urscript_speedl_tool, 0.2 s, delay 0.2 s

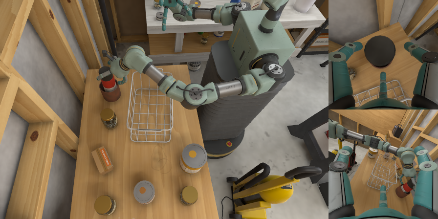R 53 574 817, 8 12 -99, -99 12 -7, 142, tips 0 -82 147, 71 41 147, -71 41 147. L -242 776 634, -62 75 23, -5 -33 94, 106, tips 0 60 147, 52 -30 146, -54 -31 147. Camera 951, 3 87 49, 100 -3 0

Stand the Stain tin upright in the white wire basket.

speedl(in_tool([0.000, 0.000, 0.000, 0.00, 0.00, 0.00]), a=5) # right
rq_move(0) # right
set_thumb([0.000, 0.000, 0.000]) # right
set_index([0.000, 0.000, 0.000]) # right
set_middle([0.000, 0.000, 0.000]) # right
speedl(in_tool([0.012, 0.016, -0.089, 0.05, 0.00, 0.01]), a=5) # left
rq_move(68) # left
set_thumb([0.000, 0.000, 0.000]) # left
set_index([0.000, 0.000, 0.000]) # left
set_middle([0.000, 0.000, 0.000]) # left
